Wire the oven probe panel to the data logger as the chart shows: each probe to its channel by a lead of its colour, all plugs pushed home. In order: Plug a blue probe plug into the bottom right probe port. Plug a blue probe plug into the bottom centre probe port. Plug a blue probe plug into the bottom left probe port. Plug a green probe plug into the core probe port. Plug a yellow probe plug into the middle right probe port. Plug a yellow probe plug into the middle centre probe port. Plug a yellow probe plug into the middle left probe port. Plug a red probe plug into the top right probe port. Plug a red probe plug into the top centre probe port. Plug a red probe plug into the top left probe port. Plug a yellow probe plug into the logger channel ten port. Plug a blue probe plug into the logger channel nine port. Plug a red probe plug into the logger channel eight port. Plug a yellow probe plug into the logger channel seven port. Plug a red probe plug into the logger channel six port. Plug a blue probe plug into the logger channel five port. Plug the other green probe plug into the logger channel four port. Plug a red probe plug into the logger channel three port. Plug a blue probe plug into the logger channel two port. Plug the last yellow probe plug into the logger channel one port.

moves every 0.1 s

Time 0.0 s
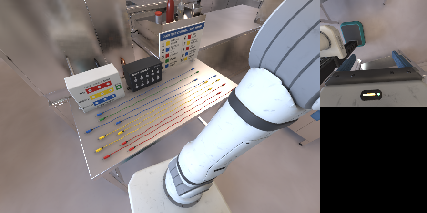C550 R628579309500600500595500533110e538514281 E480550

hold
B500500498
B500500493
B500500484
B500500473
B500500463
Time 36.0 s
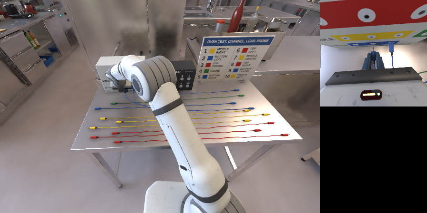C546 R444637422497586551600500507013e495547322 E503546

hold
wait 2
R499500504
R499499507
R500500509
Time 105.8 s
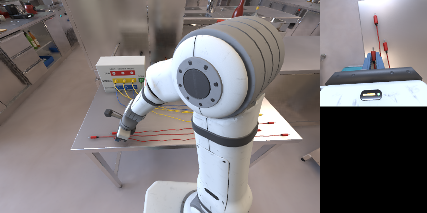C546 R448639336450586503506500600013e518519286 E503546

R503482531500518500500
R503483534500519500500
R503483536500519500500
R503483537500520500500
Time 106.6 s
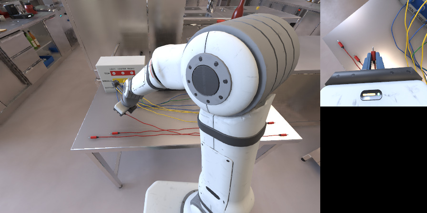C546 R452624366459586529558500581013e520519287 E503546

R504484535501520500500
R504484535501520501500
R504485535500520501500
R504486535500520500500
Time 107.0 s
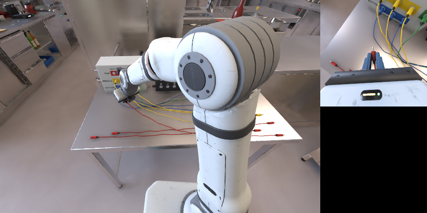C546 R454618381469586540579500561013e518520290 E503546

R505485535500520500500
R505485535500520500500
R505486535500519500500
R505486534501519500500
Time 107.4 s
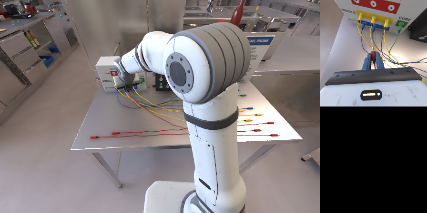C546 R456611396482586547593500536013e514523297 E503546

R505488532501519500500
R504490529501518500500
R502495529500514500500
R501499530500509500500
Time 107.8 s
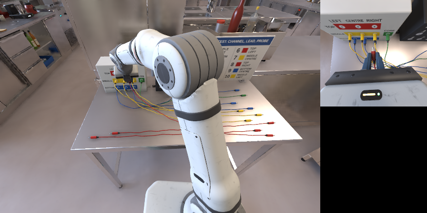C546 R458607410494586551599500511013e510528305 E503546

R500503530500505500500
R499505527501504500500
R499504521
R499501514
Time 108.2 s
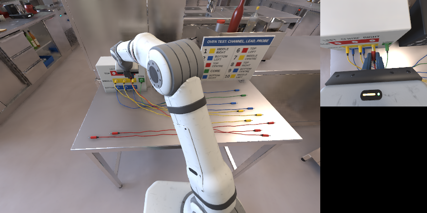C546 R458609421498586551600500505013e506534313 E503546

R500499507
hold
R500500500
hold
hold
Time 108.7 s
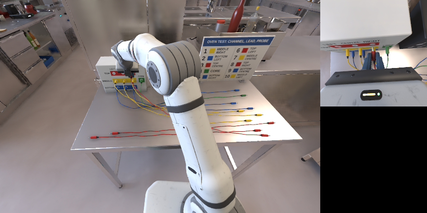C546 R458609423498586552600500505013e506535315 E503546

R499499503
R499499507
R499500509
R500500510
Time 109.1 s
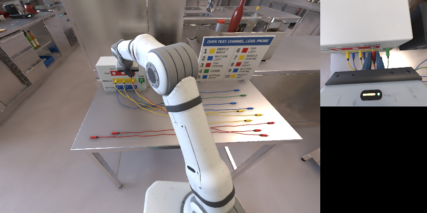C546 R458609426498586552600500505013e505537317 E503546

R499500510
R499500512
R499500512
R499501514
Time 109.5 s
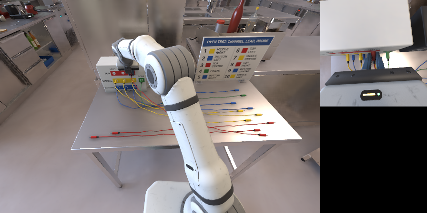C546 R458609429498586550600500505013e504539320 E503546

R499501511
R499501510502500501500
hold
hold
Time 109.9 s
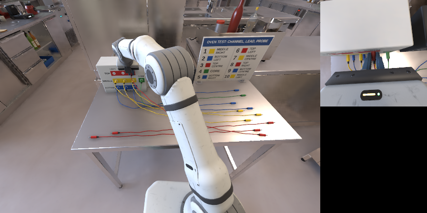C546 R458609430498587550600500504013e504540321 E503546

R499501507
R499501505
R500501502
R500501500
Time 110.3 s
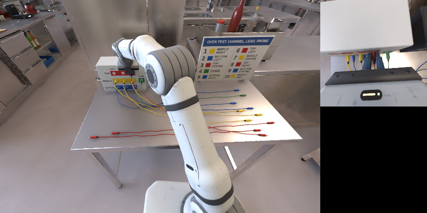C546 R458609429497586551600500504013e505539320 E503546

hold
R500500500
hold
hold
R500500501500500500512
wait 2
